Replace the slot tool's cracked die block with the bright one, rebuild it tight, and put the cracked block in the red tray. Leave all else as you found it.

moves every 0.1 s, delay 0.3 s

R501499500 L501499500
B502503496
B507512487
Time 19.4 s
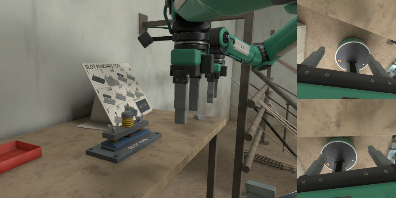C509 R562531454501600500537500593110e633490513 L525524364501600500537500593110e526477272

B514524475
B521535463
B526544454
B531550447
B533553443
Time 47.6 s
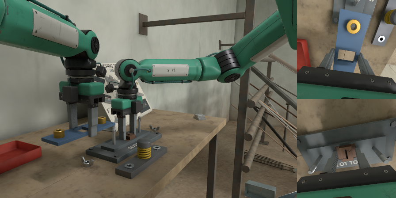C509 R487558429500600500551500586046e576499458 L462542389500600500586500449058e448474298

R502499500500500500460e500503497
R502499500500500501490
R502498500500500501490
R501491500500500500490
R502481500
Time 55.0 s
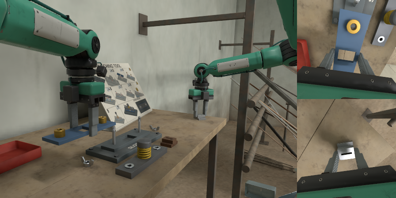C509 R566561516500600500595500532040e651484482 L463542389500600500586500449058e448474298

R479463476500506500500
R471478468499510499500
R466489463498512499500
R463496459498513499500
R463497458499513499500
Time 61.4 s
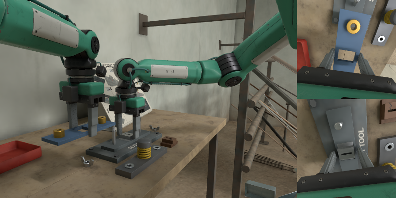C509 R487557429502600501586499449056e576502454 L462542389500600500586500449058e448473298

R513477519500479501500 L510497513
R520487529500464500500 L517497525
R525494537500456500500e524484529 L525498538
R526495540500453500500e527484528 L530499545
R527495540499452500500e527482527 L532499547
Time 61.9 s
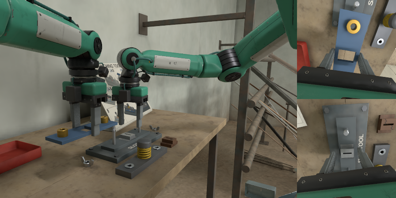C509 R490549434500600502595500467056e578499459 L464542392500600500586500449058e448474301

R527495540499452499500e527480526 L531498546
R528496540500452499500e527481523 L531498546
R526495538500455500500 L529498543
R522495532500462500500 L523498534
R516497523500473500500 L516498522
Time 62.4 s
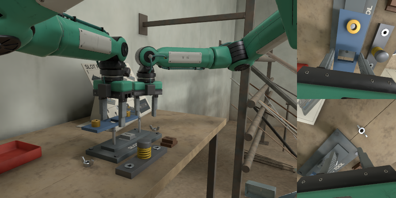C509 R502547456500600501586500550056e593489475 L479543416500600499586500449058e453479325

R508498510500486500500 L507497509
hold
hold
L500497499
L501499499
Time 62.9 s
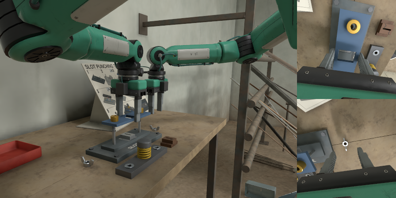C509 R511546469499600500551501586056e604482482 L487544430499600500586500449058e459481342

L501503499
L501507498
L501510498
L501513499
L501517501
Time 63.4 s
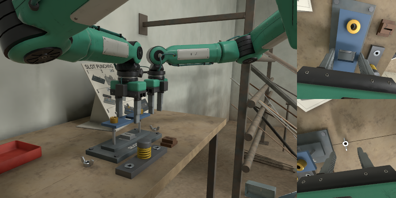C509 R511546468499600500551500586056e604482482 L487546430500600500586500449058e459482342

L500518501
L501515501
L501512500
L501510500
L501508500e502502503
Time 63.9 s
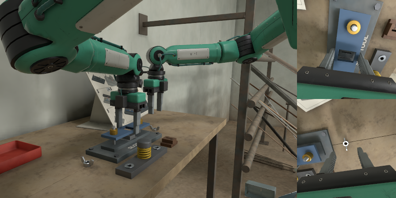C509 R510546468500600500552500586056e603482482 L487555430500600499586500449058e462486342

L501502500e501499503
Le501499503
hold
hold
L501499500500500500516
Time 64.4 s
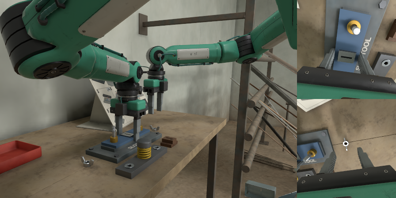C509 R510546468500600500552500586056e603482482 L487560430500600499586500449058e463488342

hold
hold
hold
R500499499 L500496498
L501483498
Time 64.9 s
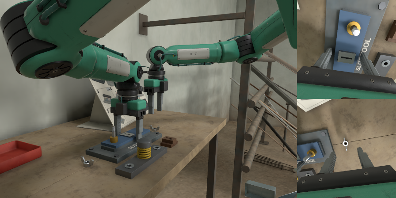C509 R511546468499600500552500586056e603482482 L487560430500600499586500449074e463488342

L503471494
L508466482
L513471468500500500500
L518482458e486495472
L520494452
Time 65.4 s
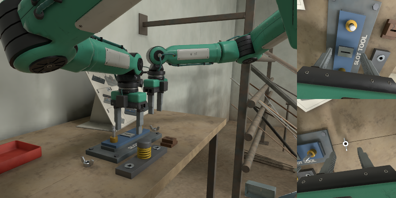C509 R510546468500600500552500586056e603482482 L488552428500600500586500449074e461485342

L521500450
L520502453
L517504463
L511505476
L506504488
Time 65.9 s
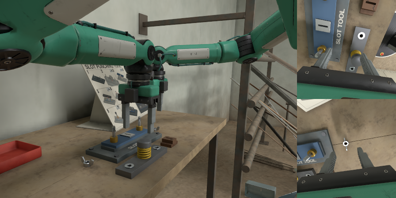C509 R510546468500600500552500586056e603482482 L498546406500600500586500449074e455484326

hold
hold
hold
hold
L500499498
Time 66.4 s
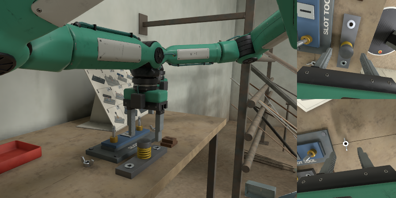C509 R510546468500600500552500586056e603482482 L502547397500600500586500449074e454486319

hold
hold
hold
L501513499501500500490
L501526499501499500500
L501532498
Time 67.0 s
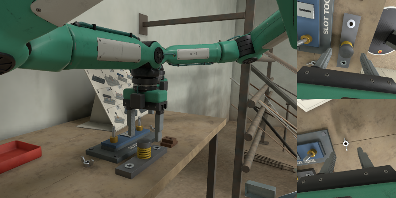C509 R510546468500600500552500586056e603482482 L501547397500600499586500449074e454486318

L500529500
L500524500
L500517499
L501509499
hold
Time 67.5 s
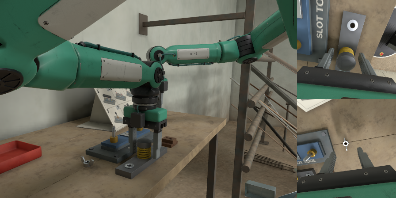C509 R510546468500600500552500586056e603482482 L502561397500600500586500449064e457491317

hold
hold
L500499499500500500460
L500499499500500500460
L500499499500500500460
L501499499500500500490
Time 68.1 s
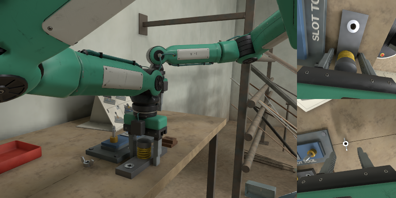C509 R510546468500600500552500586056e603482482 L502564397500600500586500449064e458493317

L501493499500500500490e497494503
L501483499500500500490
L499468503
L498456507
L495449516
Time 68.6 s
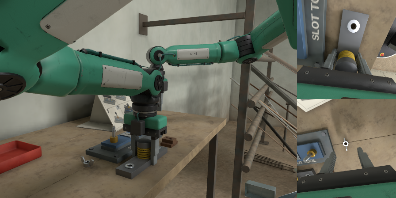C509 R510546468500600500552500586056e603482482 L502564397500600500586500449048e458492317

L491454526
L485466537
L483481542
L482489544
L482492543501501500500
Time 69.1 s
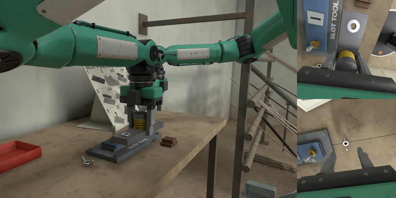C509 R510546468500600500552500586056e603482482 L498545405500600500586500449048e454485322

L485493536
L489493527
L494493516
L497493507
L500494501500500501500
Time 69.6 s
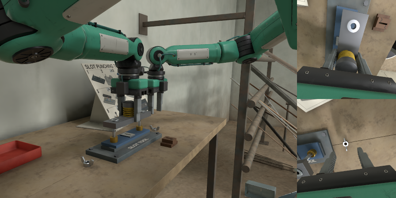C509 R510546469500600500552500586056e603482482 L488543426501600500586499448048e458482338

hold
hold
L500499499e500498502
L500504498e501501502
L501508498e503505501
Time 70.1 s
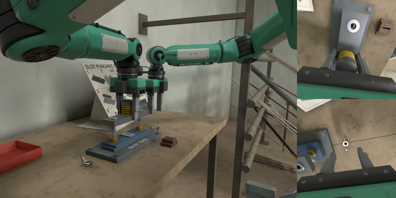C509 R510546468500600500552500586056e603482482 L487542429500600500586500448048e459481341

L501509498e503505502
L501507499e503503502
L501506499e503503502
L501505499e503503502
L501505498e502503502
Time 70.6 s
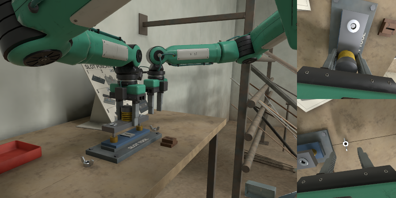C509 R510546468500600500552500586056e603482482 L487548429500600500586500448048e460483341

L501501499e501501502
Le501500502
hold
hold
R501499499500500500480 L501499499500500500514
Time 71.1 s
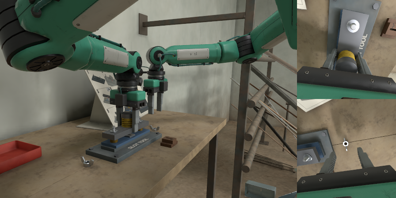C509 R510546468500600500552500586056e603482482 L487552429500600500586500448048e461485341

hold
hold
L500501498
R500501499 L500498498
R499507498 L499485497
R499515497 L498473494500498500500
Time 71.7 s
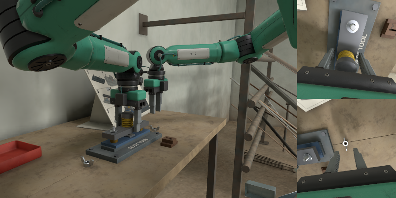C509 R511546468500600500552500586036e603482482 L487552429500600500586500448062e461485341

R499518496 L492475485500484500500
R499516496 L485487474500469500500e489498475
R500509498 L479496465500458500500e488503465
R500502498 L476499461500455500500
L476501460500454500500
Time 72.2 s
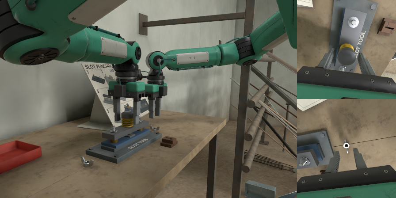C509 R510551468500600500552501586036e602484481 L486544427500600500590500456062e458482338

L476501460500453500500
R501499500 L476502460500452500500
L477502461500453500500e498503459
L481507467500459500500e500503466
L484514474501467500500e502505474
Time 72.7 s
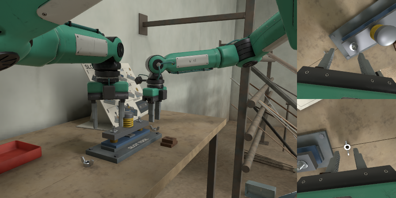C509 R510554467500600500552500586036e602486480 L474544407500600500594500535062e454485317

L491523484500481500500
L495525491500493500500
L499517497
hold
hold
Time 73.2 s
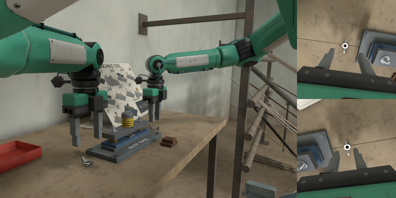C509 R510554467500600500552500586036e602486480 L464550391500600500552500585062e454488300

hold
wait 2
R501500500
L501498500
hold
hold
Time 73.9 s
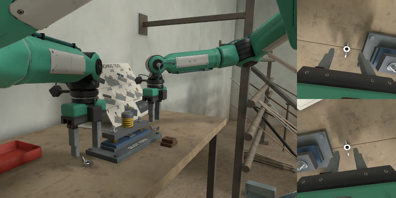C509 R510554467500600500552500586036e602486480 L464555391500600500552500586062e455489299

hold
R502507500 L501508500500500500474
R502515501 L501516500
R502518500 L501518499
R500515500 L501516500
R501513499 L501513499
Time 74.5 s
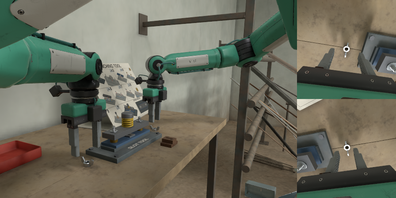C509 R510555467499600500552500586036e602486480 L464556391500600500552500586058e455490299

R501511500 L501511499
R501506500
hold
hold
R501499500500500500464 L501499499500500500464
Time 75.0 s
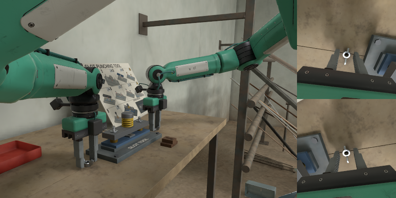C509 R510564468500600500552500586036e602489478 L464564391500600500552500586036e457493300

hold
hold
hold
R501497499 L500497500
R501486499 L500487500
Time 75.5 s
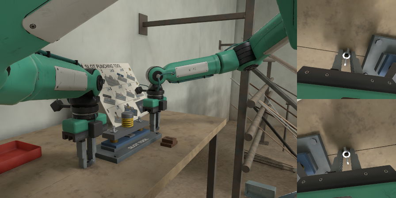C509 R510564468500600500551500586019e602489478 L464564391500600500552500585019e457493300

R500474498 L501475501
R498462494 L505463504
R494457488 L508457510e492486513
R487460478 L514461521
R481471468e474497492 L520470531
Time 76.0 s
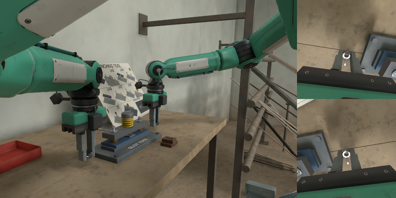C509 R510557467500600500552500586019e602487479 L464558391500600500552500585019e456492300

R478484462 L524483537
R477493460 L525492538
R480498465 L522497533
R486498474 L517498524
R493498486 L509498512
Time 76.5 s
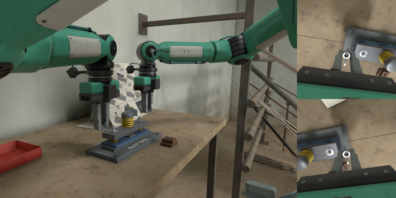C509 R501542453500600500551500586019e593483478 L472543406500600500552500586019e455488313

R498499495500499500500 L504498504
hold
hold
R501500500 L501501499500499500500
R501502500 L501503498
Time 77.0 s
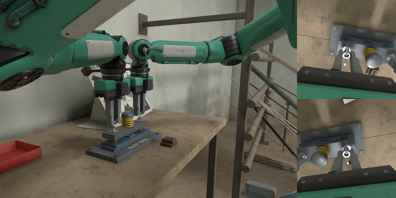C509 R496542444500600500551500586019e585484474 L478542414500600500552500585019e458490324

R501505500 L501505498
R501507499 L500507499
R501506499 L501506500
R501505499 L501505500
hold
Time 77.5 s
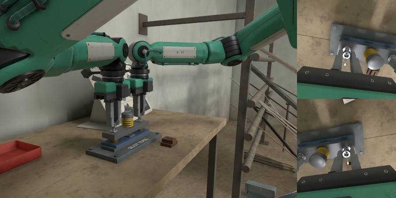C509 R496544444500600500551500586019e585484473 L478544414500600500551500586019e458491324

hold
hold
hold
R501499499500500500510 L501500499500500500510
R501499499500500500509 L501500499500500500509
hold
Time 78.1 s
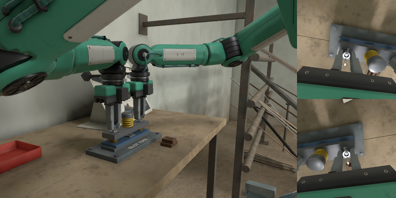C509 R496546444500600500551500586019e585485473 L478546414500600500551500586019e459492324

hold
hold
hold
R500497499 L500497500
R500487499 L500487499
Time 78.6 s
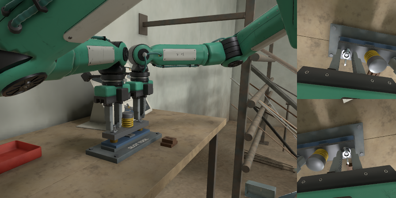C509 R496546444500600500551500586028e585485473 L478546414500600500551500586028e459492324

R497478498 L498478498
R490482495 L490481494
R483492491 L483492491
R487499492 L486498493
R495499496
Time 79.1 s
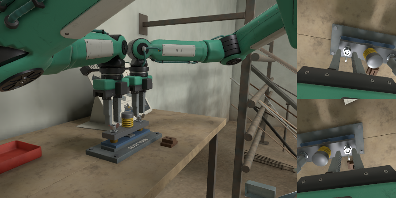C509 R495540443500600500551500586028e584483474 L477541414500600500551500586028e458490324

hold
hold
hold
hold
R501499500500500500472 L500500499500501500472
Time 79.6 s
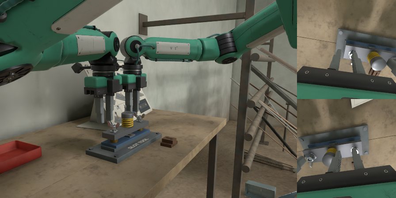C509 R490540441500600500551500586028e579482471 L472540411500600500551500586028e456489321

R501499500
L501499500
hold
R501503500e499505497 L501502500
R500509499 L500508499e500501500
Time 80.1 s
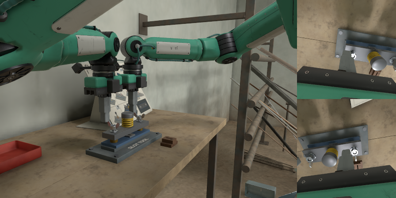C509 R490539441500600500551500586000e579482471 L472540411500600500552500585000e456489321

R500510507 L500510507e502501508
R500505523 L500505522
R510501529 L511501528
R529500522 L529499522
R538500504 L538499503501500501500
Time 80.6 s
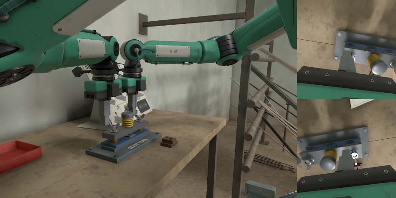C509 R490543443500600500551500586000e579484470 L472543414500600500552500585000e457489322

R534499480 L534498479
R514499463 L514499464
R488499461 L487499462e489496466
R469500477 L468501478e489490477
R461500501 L460501502
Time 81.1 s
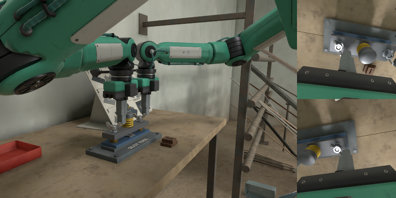C509 R502543445500600500551500586000e590484477 L485543416500600500552500585000e460492328

R473499524e482495492 L472500525
R496499539 L494499538
R520500534 L520498534
R538499516 L538498515
R539499491 L538498490
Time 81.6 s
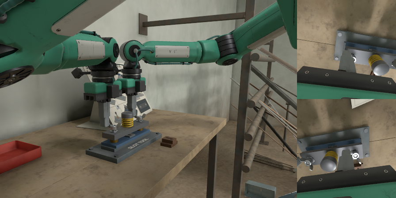C509 R489543443501600500551500586000e579484470 L471544414501600500552500586000e457489321

R525499468 L524499468
R500499461 L500500462
R475500468 L474500469e489493469
R463500489 L463501490e491489487
R466500515 L464500516
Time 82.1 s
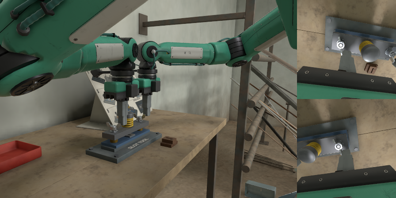C509 R502543443500600500551500586000e590485476 L485544413499600500552500585000e460492326

R484499533e494496499 L483500533
R509499539 L509499538
R531500525 L531498524
R541499502 L541497502
R532499478 L533499478
